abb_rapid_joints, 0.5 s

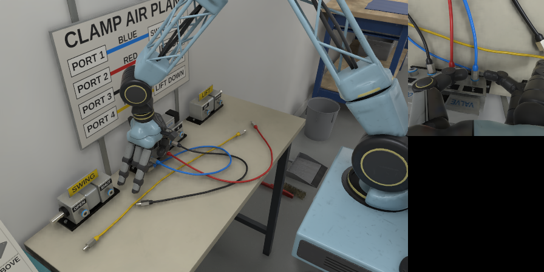R joints 4 34 23 110 -29 44 -53, 657 111 45, -1 -13 -99, 0 99 -13, 31, tips 0 -28 158, 30 124 157, 0 26 160, -30 120 161. Torso joints 473. Camera 90 716 726, 44 -68 -58, -84 -54 0
MoveAbsJ [4.0,34.4,22.5,110.3,-28.8,43.8,-52.8], vmax, fine, tool0;
g_MoveTo 30.8;
Set_thumb [0.0,-28.4,158.0];
Set_index [30.3,124.2,157.5];
Set_middle [0.0,25.7,160.3];
Set_ring [-30.3,120.3,161.0];
Set_torso [472.9];

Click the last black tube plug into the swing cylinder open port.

MoveAbsJ [6.2,29.5,29.6,114.5,-28.1,44.1,-65.7], vmax, fine, tool0;
g_MoveTo 30.4;
Set_thumb [0.0,-28.3,158.2];
Set_index [30.3,124.1,157.9];
Set_middle [0.0,26.3,160.2];
Set_ring [-30.3,125.5,155.9];
